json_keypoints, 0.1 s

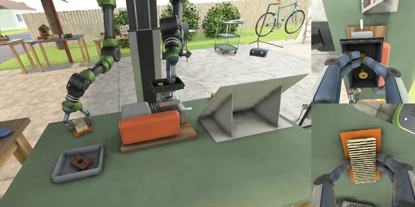R 492 -461 27, 0 1 -100, -44 90 1, 58, tips 0 -38 146, 12 37 147, -12 36 147. L 582 37 250, 1 0 -100, 99 -11 1, 7, tips 0 10 142, 12 -15 146, -12 -13 145. Base. Camera 1223 -143 532, -85 13 -52, 18 98 -6
{"right": {"points": [492.5, -462.2, 146.6, 509.5, -496.5, 26.4, 475.0, -426.4, 26.9], "thumb": [0.0, -38.5, 145.9], "index": [11.5, 37.0, 146.6], "middle": [-11.5, 36.5, 146.5]}, "left": {"points": [580.8, 37.2, 370.0, 594.9, 35.3, 250.1, 568.3, 38.2, 249.9], "thumb": [0.0, 9.8, 141.5], "index": [11.5, -15.4, 145.9], "middle": [-11.5, -12.6, 145.2]}, "base": [0.0, 0.0, 0.000]}

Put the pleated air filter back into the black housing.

{"right": {"points": [492.9, -462.0, 146.3, 509.0, -494.7, 26.1, 476.1, -427.9, 26.6], "thumb": [0.0, -39.5, 145.9], "index": [11.5, 32.0, 146.6], "middle": [-11.5, 31.5, 146.5]}, "left": {"points": [583.1, 38.9, 371.2, 607.2, 35.8, 251.1, 558.3, 40.3, 251.2], "thumb": [0.0, 24.8, 146.5], "index": [11.5, -21.6, 146.7], "middle": [-11.5, -23.6, 147.2]}, "base": [-0.1, 0.1, 0.000]}
